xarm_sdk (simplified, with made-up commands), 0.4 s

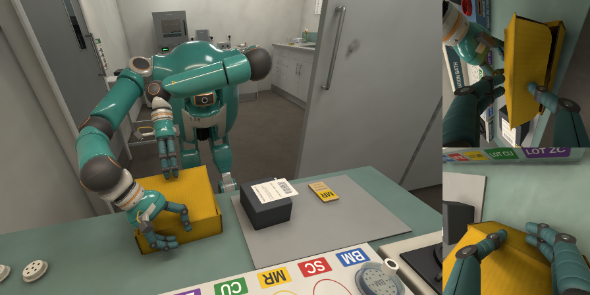R 648 -146 63, 8 52 -85, 29 -83 -48, 30, tips 0 -24 146, 12 23 146, -12 23 146. L 518 -149 159, 61 2 -79, -79 -5 -61, 37, tips 0 28 145, 12 -26 147, -12 -26 147. Base. Camera 1003 -90 504, -85 15 -51, 21 98 -5
right.set_servo_cartesian([647.6, -146.5, 63.3, -150.6, -12.4, 12.3])
right.set_gripper_position(201)
right.move_thumb(0.0, -23.8, 145.6)
right.move_index(11.5, 23.1, 146.4)
right.move_middle(-11.5, 23.2, 146.2)
left.set_servo_cartesian([518.2, -148.6, 158.6, -142.4, -0.7, -87.0])
left.set_gripper_position(248)
left.move_thumb(0.0, 27.6, 145.3)
left.move_index(11.5, -26.4, 146.7)
left.move_middle(-11.5, -26.4, 147.0)
base.move(0.0, 0.0, 0.0)

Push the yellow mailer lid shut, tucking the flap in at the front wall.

right.set_servo_cartesian([647.6, -146.6, 63.1, -150.6, -12.4, 12.4])
right.set_gripper_position(208)
right.move_thumb(0.0, -24.7, 145.6)
right.move_index(11.5, 23.2, 146.3)
right.move_middle(-11.5, 23.3, 146.2)
left.set_servo_cartesian([506.5, -149.6, 130.5, -125.0, -0.5, -86.5])
left.set_gripper_position(251)
left.move_thumb(0.0, 27.7, 145.5)
left.move_index(11.5, -26.1, 146.6)
left.move_middle(-11.5, -26.3, 147.1)
base.move(0.1, 0.0, 0.0)
